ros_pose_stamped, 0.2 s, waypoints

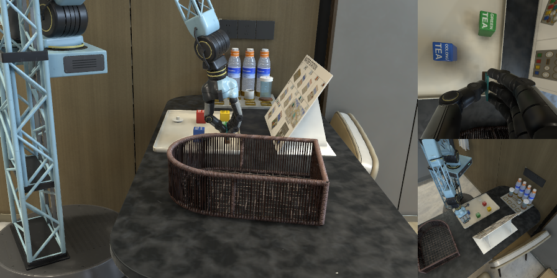R 438 -482 80, 25 4 -97, 83 -53 20, 0, tips 0 -12 176, 30 8 178, 0 9 178, -30 9 178. Base. Camera -353 -1631 523, 50 80 -33, 85 -53 2
pose: {position: {x: 0.4380, y: -0.4818, z: 0.0804}, orientation: {x: 0.866, y: 0.483, z: 0.120, w: 0.046}}
gripper: {position: 0.0000}
thumb: {thumb_x: 0.0000, thumb_y: -0.0124, thumb_z: 0.1756}
index: {index_x: 0.0303, index_y: 0.0083, index_z: 0.1778}
middle: {middle_x: 0.0000, middle_y: 0.0094, middle_z: 0.1779}
ring: {ring_x: -0.0303, ring_y: 0.0092, ring_z: 0.1778}
base: {forward: 0.0000, left: 0.0000, turn_left: 0.000}

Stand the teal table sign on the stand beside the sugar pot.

pose: {position: {x: 0.4589, y: -0.4563, z: 0.1107}, orientation: {x: 0.852, y: 0.507, z: 0.126, w: 0.042}}
thumb: {thumb_x: 0.0000, thumb_y: -0.0041, thumb_z: 0.1719}
index: {index_x: 0.0303, index_y: 0.0041, index_z: 0.1760}
middle: {middle_x: 0.0000, middle_y: 0.0049, middle_z: 0.1761}
ring: {ring_x: -0.0303, ring_y: 0.0052, ring_z: 0.1761}
base: {forward: -0.0002, left: 0.0000, turn_left: 0.000}
